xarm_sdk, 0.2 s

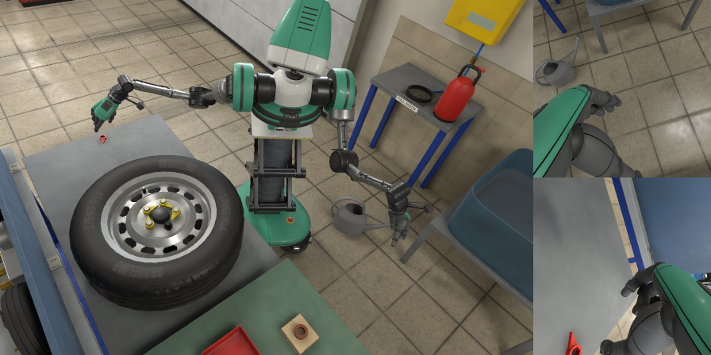R 38 -790 149, -22 -37 -90, 85 -52 1, 42, tips 15 8 124, 15 85 125, 6 44 74, -10 41 66, -21 39 60. L 618 372 132, 55 -10 -83, 55 -70 46, 96, tips 15 12 123, 21 -106 124, 4 -106 125, -13 -107 122, -28 -104 102. Base. Camera 1251 -294 1185, -66 14 -74, 8 99 11
right.set_servo_cartesian([38.2, -790.1, 148.7, 179.5, 25.7, 58.2])
right.set_gripper_position(372)
right.move_thumb(15.2, 7.5, 124.0)
right.move_index(15.1, 85.2, 125.4)
right.move_middle(6.2, 43.8, 74.1)
right.move_ring(-9.8, 40.7, 65.7)
right.move_little(-21.4, 38.8, 59.5)
left.set_servo_cartesian([618.0, 371.6, 131.8, 151.2, -19.4, 48.7])
left.set_gripper_position(850)
left.move_thumb(15.1, 12.0, 123.1)
left.move_index(21.1, -105.7, 124.2)
left.move_middle(4.0, -106.2, 125.3)
left.move_ring(-12.5, -106.9, 121.5)
left.move_little(-28.1, -104.4, 102.2)
base.move(0.0, 0.0, 0.0)

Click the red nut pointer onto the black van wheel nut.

right.set_servo_cartesian([2.0, -808.2, 112.3, 179.6, 26.1, 50.6])
right.set_gripper_position(371)
right.move_thumb(15.1, 7.7, 124.2)
right.move_index(15.2, 84.6, 125.6)
right.move_middle(6.4, 43.9, 73.5)
right.move_ring(-9.9, 40.7, 65.3)
right.move_little(-20.8, 38.9, 58.9)
left.set_servo_cartesian([618.1, 371.7, 131.7, 151.2, -19.4, 48.7])
base.move(-0.1, 0.0, 0.0)
